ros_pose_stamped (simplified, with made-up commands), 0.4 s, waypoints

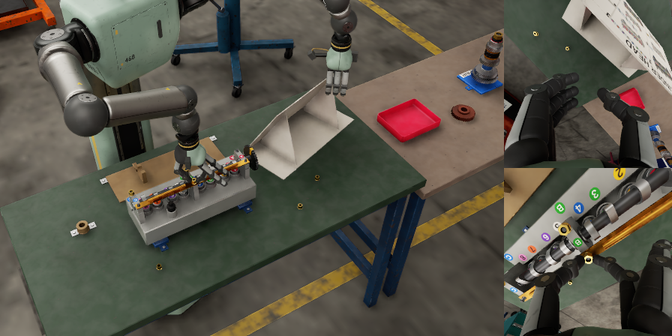R 425 -79 166, 0 2 -100, 73 68 1, 10, tips 0 -14 145, 23 97 134, 0 14 146, -23 96 135. L 559 413 318, 1 -1 -100, -60 80 -1, 28, tips 0 24 145, 23 -22 146, 0 -22 146, -23 -23 147. Base. Camera 1395 -801 1438, -49 49 -72, 71 70 0
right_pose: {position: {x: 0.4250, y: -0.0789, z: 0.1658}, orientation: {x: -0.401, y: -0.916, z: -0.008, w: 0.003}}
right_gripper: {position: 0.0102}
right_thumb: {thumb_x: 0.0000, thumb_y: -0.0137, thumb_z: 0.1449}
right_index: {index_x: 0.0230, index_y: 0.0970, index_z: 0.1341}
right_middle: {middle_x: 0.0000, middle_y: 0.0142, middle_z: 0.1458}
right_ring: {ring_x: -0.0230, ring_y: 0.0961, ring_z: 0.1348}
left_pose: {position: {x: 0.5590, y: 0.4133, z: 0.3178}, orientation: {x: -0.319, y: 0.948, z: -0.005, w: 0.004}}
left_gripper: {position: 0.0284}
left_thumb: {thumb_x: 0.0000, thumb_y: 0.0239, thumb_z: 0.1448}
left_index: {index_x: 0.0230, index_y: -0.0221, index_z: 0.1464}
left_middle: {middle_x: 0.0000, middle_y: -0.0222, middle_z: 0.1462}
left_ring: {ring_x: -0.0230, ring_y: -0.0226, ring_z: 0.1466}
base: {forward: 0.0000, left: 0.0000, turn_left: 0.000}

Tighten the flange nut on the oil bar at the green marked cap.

right_pose: {position: {x: 0.4254, y: -0.0783, z: 0.1666}, orientation: {x: -0.525, y: -0.851, z: -0.009, w: 0.006}}
right_gripper: {position: 0.0000}
right_thumb: {thumb_x: 0.0000, thumb_y: -0.0081, thumb_z: 0.1428}
right_index: {index_x: 0.0230, index_y: 0.1007, index_z: 0.1307}
right_middle: {middle_x: 0.0000, middle_y: 0.0079, middle_z: 0.1436}
right_ring: {ring_x: -0.0230, ring_y: 0.1001, ring_z: 0.1312}
left_pose: {position: {x: 0.5589, y: 0.4139, z: 0.3173}, orientation: {x: -0.319, y: 0.948, z: -0.005, w: 0.003}}
left_gripper: {position: 0.0288}
left_thumb: {thumb_x: 0.0000, thumb_y: 0.0236, thumb_z: 0.1445}
left_index: {index_x: 0.0230, index_y: -0.0219, index_z: 0.1463}
left_middle: {middle_x: 0.0000, middle_y: -0.0231, middle_z: 0.1462}
left_ring: {ring_x: -0.0230, ring_y: -0.0227, ring_z: 0.1465}
